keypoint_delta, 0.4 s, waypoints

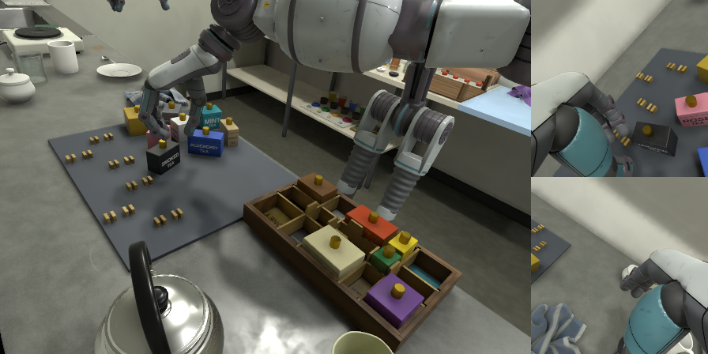R -342 176 1085, 0 100 0, -76 0 -64, 119, tips 21 -14 152, 30 130 154, 6 130 155. L -147 317 610, 0 100 -1, 96 0 27, 27, tips 21 -34 153, 34 -82 155, 9 -82 154. Base. Camera 1339, 6 56 82, 99 -10 0

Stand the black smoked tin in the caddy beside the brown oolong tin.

R500500500499501500499500500t500500500 L468518528495500495502499506t500500500i500500500m500500501 B500500500
